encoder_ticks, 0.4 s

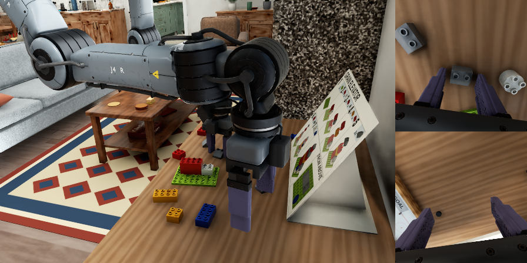R joints 30 0 0 66 -4 -96 4, 601 -240 958, 0 0 -100, 0 100 0, 94. L joints -14 7 -10 91 -17 -75 -68, 317 197 772, 0 0 -100, 99 -11 0, 48. Torso joints 592. Base. Camera 743 -628 1266, -48 78 -41, 86 50 -5
2393,2045,2052,2799,2000,952,2094,94,1887,2126,1931,3084,1854,1192,1276,48,592,0,0,2048

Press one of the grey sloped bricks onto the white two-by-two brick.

2393,2044,2052,2799,2000,951,2094,94,1890,2128,1927,3072,1857,1201,1281,8,591,0,0,2048
